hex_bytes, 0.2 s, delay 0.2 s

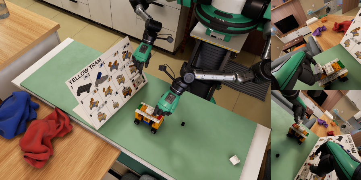R 43 821 789, 0 100 1, -53 1 -85, 23, tips 15 20 124, 15 73 126, 7 44 74, -10 40 66, -21 39 60. L 103 856 557, -22 97 13, 53 0 85, 15, tips 15 -26 124, 15 -67 125, 7 -45 63, -10 -42 56, -22 -42 51. Base. Camera 1017, 0 78 62, 100 0 0

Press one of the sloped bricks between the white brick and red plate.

800800800800800800C1E80080080080080080080080080080080080080080080080C81D8268167F67E6FF8800800800800800800800800800800800800800800800800800800
